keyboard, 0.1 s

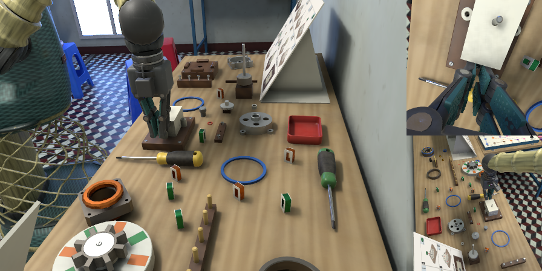R -129 360 665, 0 100 0, 98 0 -19, 8. Camera 423, -4 51 86, 100 8 0

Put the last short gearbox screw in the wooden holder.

> r6 w1 x2
